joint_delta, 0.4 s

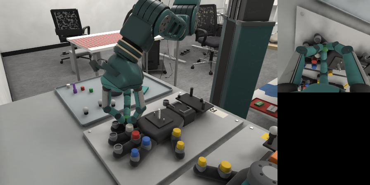R joints -70 29 77 -24 -74 -142, 296 467 58, 0 0 -100, -85 -53 0, 10, tips 0 -10 151, 14 8 152, -11 6 150. Torso joints 717. Base. Camera 211 845 332, 12 -88 -47, -99 -12 -3

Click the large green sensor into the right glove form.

R500502509501490495490t500518490i475486484m521488486 B500500500
